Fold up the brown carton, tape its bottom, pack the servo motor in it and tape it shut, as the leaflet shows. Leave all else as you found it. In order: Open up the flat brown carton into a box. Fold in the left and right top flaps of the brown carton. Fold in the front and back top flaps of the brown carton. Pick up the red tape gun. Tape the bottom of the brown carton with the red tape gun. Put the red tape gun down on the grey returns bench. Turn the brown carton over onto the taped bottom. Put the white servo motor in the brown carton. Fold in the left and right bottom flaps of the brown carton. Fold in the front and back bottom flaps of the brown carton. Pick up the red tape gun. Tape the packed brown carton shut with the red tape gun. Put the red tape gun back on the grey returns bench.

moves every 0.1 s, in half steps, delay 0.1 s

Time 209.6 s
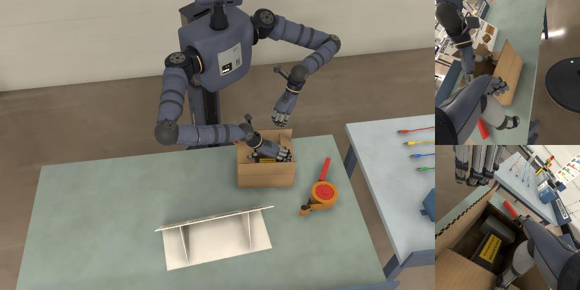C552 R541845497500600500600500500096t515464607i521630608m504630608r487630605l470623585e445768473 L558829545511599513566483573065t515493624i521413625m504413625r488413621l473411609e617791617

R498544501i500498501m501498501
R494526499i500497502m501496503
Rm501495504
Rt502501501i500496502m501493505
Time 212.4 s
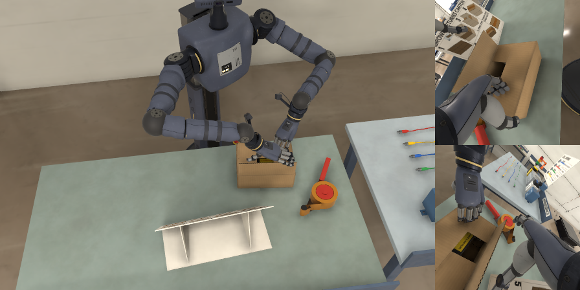C552 R538821474500600500600500498096t515464607i521629608m504629609r487630605l470624585e436756474 L558844519510599511566486574064t515493624i521414625m504414625r488412622l473411609e610799599

R501560530e506514498 Li499497500
R501518556 Li499497500
R502508570 Li499496500m499497500
R501522571
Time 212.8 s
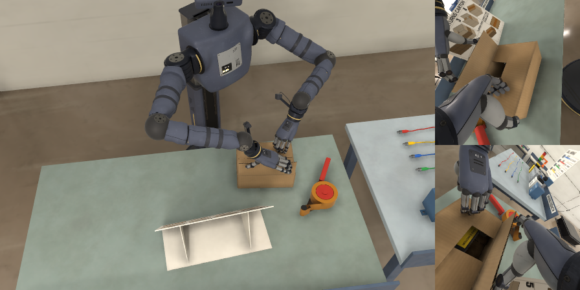C552 R538832479500600500600500497096t515464607i520628608m504629609r487630605l470624585e438760474 L558844519509599511566486574064t515493624i521414626m504414626r488412622l473411609e610799599

R502542563t502500500
R501556553i504500501
R500562536t504500500 Li500496500
R501560517i504499502
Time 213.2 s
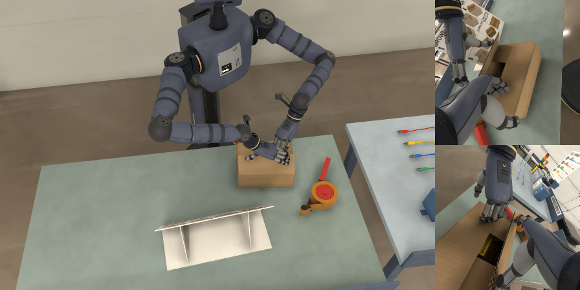C552 R538839492500600499600500497096t514464607i519630607m504629609r487630605l470624585e440765473 L558844519510599511566486574065t515493624i521414626m504413625r488412622l473411609e610799599

R499550506t502501501 Lm500498500
R500538500i501498502
R500524497t499502501 Li500496499
Lm501499501
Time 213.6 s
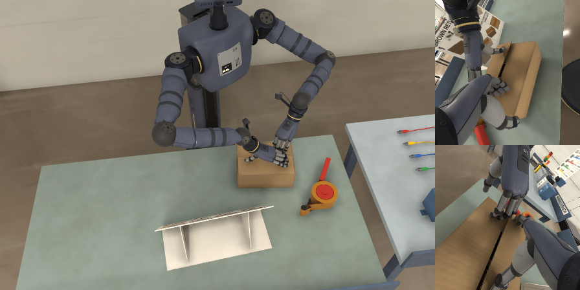C552 R538848495500600500600500497096t517464606i523630608m504630608r487630605l470624585e442771473 L558844520510599511566486574065t515493624i521414626m504412625r488412622l473411609e610799599

Rt498502501i499498501
hold
R501500494t498504504i498493505m500496504r500495504l501496505e504490499 L503510503t500495501i500504501m500503501r500504500l500506500
R501464492t499511509i499487510m500488510r500488510l502489511e499466498 L503472507t500487501i500513501m500512501r500512500l500513500
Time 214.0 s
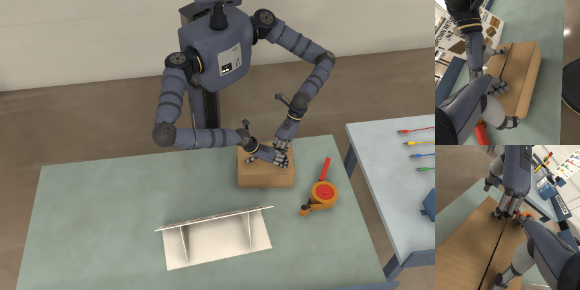C552 R538849495501600500600499497096t516465607i522628609m504630609r487629606l470623586e442771473 L558844519510599511566485574064t515492624i521413625m504412625r488413622l473412609e610799599

R501426489501502502500t499511509i499487510r500488510l502489511 L505428509t500488500r500512500l500513500
R499406486t500509507i499486509m500487509r500488509l501489509 L508402507502496499500t500490500i500512500m500512500r500512500l500512500
R496404483t500506504i500485509m500488508r500487508l500489508 L510402502500490500500t500491500m500513500r500512500l500506500
R494414477498494501500t500504503i500487507m500488507r500486506l500490507 L521430494501478502500t500491500i500507500m500506500r500505500l500505500
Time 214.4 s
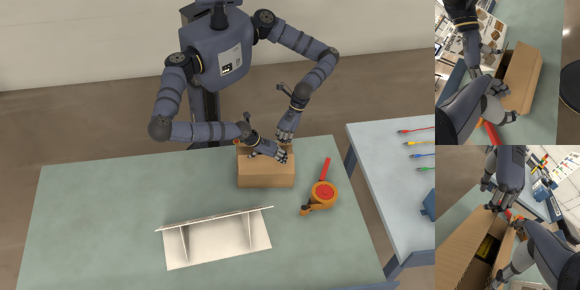C552 R538830492500600500600500496096t515477617i521611621m504614622r488613618l472608600e438760474 L560825521510599512563484576035t515478625i521429626m504428626r488429622l473428609e613791597

R491430469498486501500t500504502i500488504m500487504r500486503l500491506 L530462483501468502500t500496500i500506500m500506500r500505500l500504500
R486460463501476502500t500505503i500488502m500487501r500488501l501492504 L534484478504464502500t500499499i500502499m500502499
R477486459501468502500t500509504i500491500m500488500r500495500l500493504 L534494478504464502500t500494498i500504499m500505499
R475494459502466499500t500511505i500495499m500495500r500495500l500499501e480512503 L531498478503464500500t500499500i500501500m500501500
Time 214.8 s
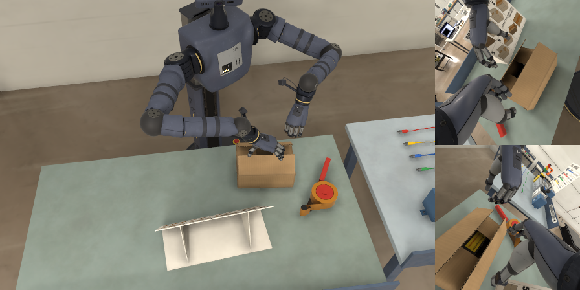C552 R534820484500600500599500513096t515484621i521594626m504597625r488598622l472597606e433756475 L567820517505599517541483590023t515473624i521434625m504434625r488434622l473432609e614788597

R474496462502466499500t500512503m500496500r500496500l500499501e484512503 L532498479503462500500t500494499i500504500m500501500
R476496463499464498500t500510502l500498501e488514502 L532500479504464502500t501489497i499506498m500502499
R476496463500464500500t500507501l500498501 L532502479504464502500t500501500i500499500m500499500
R476496460500466500500t500505500 L532508479504464502500m500499501
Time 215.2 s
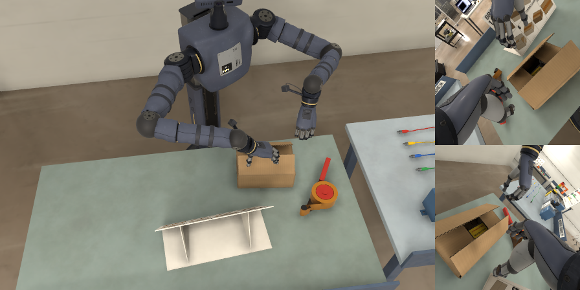C552 R529819477501600500593499536082t515496624i521593626m504593625r488594622l472595607e430759475 L573820513499598520518481596012t516464622i521439624m504436625r488434622l473432609e614787596

R476496460500466500500t500513501i500493500m500496500 L529516479504464505500
R474496462500466500500t500501500i500500499m499500500 L529524479504464505500e497504497
R476496463500464500500t500499500i500502500m500501500 L531528481503464503500e496504495
R477496462500464500500t500496499m500502500 L532530479503464503500m500500499
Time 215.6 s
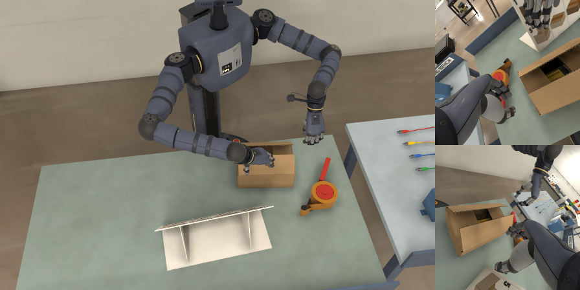C552 R524818468501600501581499559073t515503625i521591625m504592625r488594622l472595607e431762475 L579823508490597521491478597022t515471624i521435625m504434626r488434622l473432609e613787594

R477496462500466500500 L529532479504464505500
R474496462500466500500 L529530479504464505500
R477496465500468500500 L529528479504464505500
R487498480500480500500 L529528479504464505500
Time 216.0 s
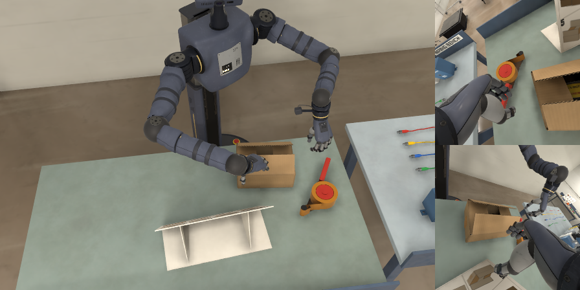C552 R518817458502600502560498580078t515501624i521594626m504593625r488594622l472595607e437764474 L586831503480596520462473589022t515471624i521435625m504434625r488434622l473432609e611790591

L531528478505464503500
L529530479507464505500
L529530479504464505500
L531530478504466505500
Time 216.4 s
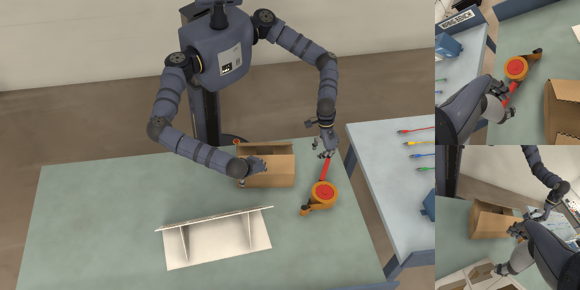C552 R517817458501600502557498582078t515501624i521594626m504593625r488594622l472595607e438764473 L593838497470594517441468574022t515471624i521435625m504434625r488434622l473432609e608793587

L531530478505464503500
L529532479507464505500
L529534479507464505500
L531546478505464503500e479502471
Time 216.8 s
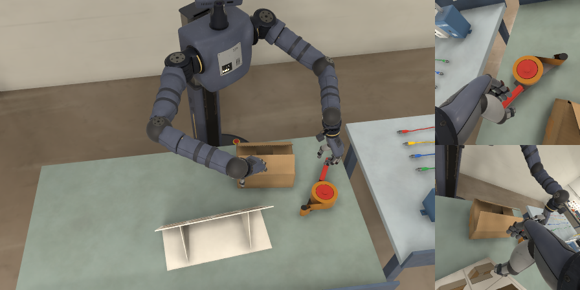C552 R517817458501600501557498582078t515501624i521594626m504593625r488594622l472595607e438764473 L599844493463592513426463556022t515471624i521435625m504434625r488434622l473432609e605794583

L529554479505468503500
L518536488504480502500
L505512496
hold
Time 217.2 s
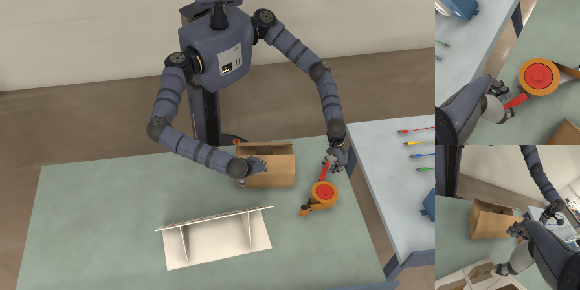C552 R517817458501600501558498582078t515501624i521594626m504593625r488594622l472595607e438764473 L603852489459591509418459539022t515471624i521435625m504434625r488434622l473432609e600795576

hold
R500500500 L501500502
Lt500510500i500501500m500501500r500501500l500492500
Lt500526500l502492501
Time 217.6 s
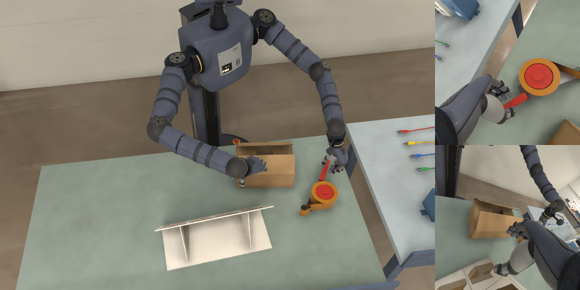C552 R517817458501600501558498582078t515501624i521594626m504593625r488594622l472595607e438764473 L603852489459591509418459539022t515472624i521435625m504434625r488434622l473432609e600795576

Lt501527501
Lt500520501l501496500
Lt500514499l500495500
Lt499507499l500495500
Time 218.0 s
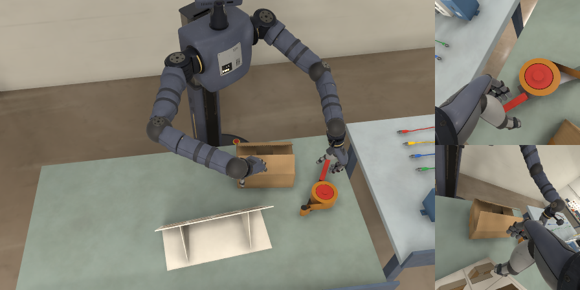C552 R517817458501600501558498582078t515501624i521594626m504593625r488594622l472595607e438764473 L603852489459591509418459540050t515500625i521436625m504435625r488435622l474423610e600795576

Ll500496500
Ll500496500
Lt500501500l500496500
Ll500496500
Ll499495499
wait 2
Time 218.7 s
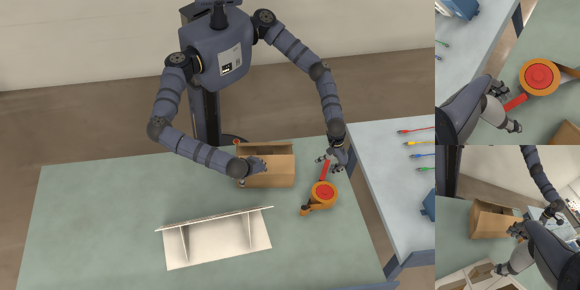C552 R517817458501600501558498582078t515501624i521594626m504593625r488594622l472595607e438764473 L603852489459591509418459540056t515507624i521436625m504435625r488435622l473413610e600795576

hold
hold
L497498500
hold
hold
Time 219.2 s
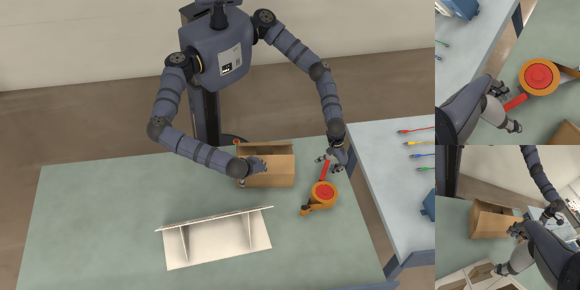C552 R517817458501600501558498582078t515501624i521594626m504593625r488594622l472595607e438764473 L603852489459591509418459540056t515507624i521436625m504435625r488435622l472411609e600795576

hold
L501528502
L504556502
L504560502
L501552502
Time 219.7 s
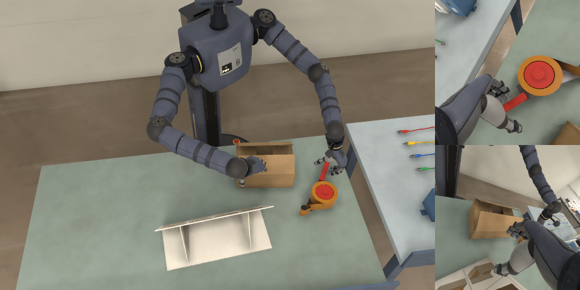C552 R517817458501600501558498582078t515501624i521594626m504593625r488594622l472595607e438764473 L604860489459591509418459540056t515507624i521436625m504435625r488435622l472411609e597799576

L498548501
L498546501
L500528500
hold
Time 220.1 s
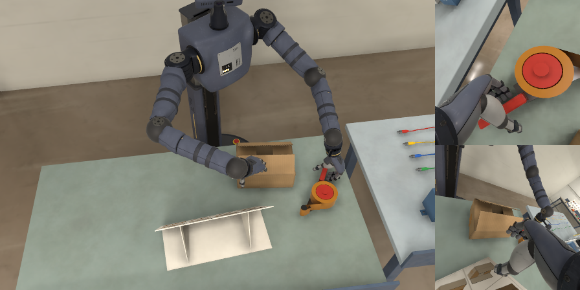C552 R517817458501600501558498582078t515501624i521594626m504593625r488594622l472595607e438764473 L604870490459591509418459540055t515507624i521436625m504436624r488435622l472411609e594802575

Li500498501m500498502
Li500497501m500496502
Lt500491500i500495501m499495503
Lt500477501i500495501m499494503
Lt500462500i500494501m499493503
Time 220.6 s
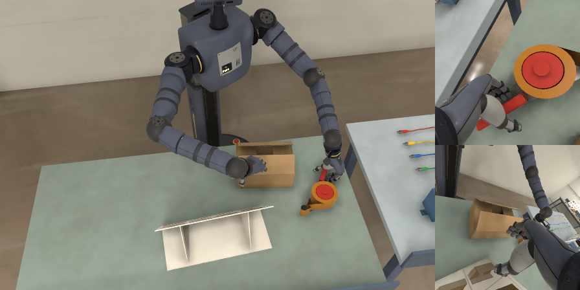C552 R517817458501600501558498582078t515501624i521594626m504593625r488594622l472595607e438764473 L604870489460591509418460540050t515501625i521435625m504436625r488435622l472411609e594802575

Lt500464497m500492502
L501506502t504461489i500498500m501492502
R502500499 Lt505462482i500501500m501492501
Lt506464479i500504499m502494500r500503499
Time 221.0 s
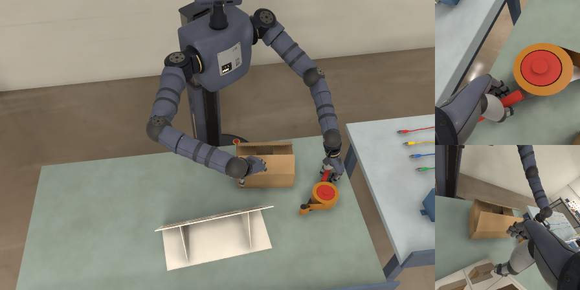C552 R517816458501600501558498582078t515501624i521594626m504593625r488594622l472595607e438764473 L603869489460591508418460540013t515461621i521431626m504433626r488432623l472411609e594802575

Lt506466477i500508499m501496500r500506497
Lt507468475i500513498m500501500r500509496
Lt507469475i500513499m499505500r500512495
Lt508470475m498510499r501514496
